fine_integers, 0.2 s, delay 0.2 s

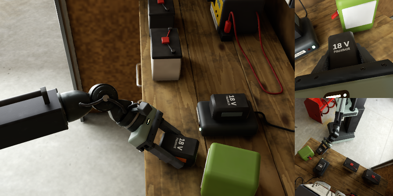R 516 697 19, 73 36 -59, 45 -90 0, 66. Camera 819 244 784, -48 51 -72, 73 68 0
51560,69712,1898,-25568,-6012,-13064,6592

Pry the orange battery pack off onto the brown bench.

51554,69715,1705,-25546,-6019,-13092,8392
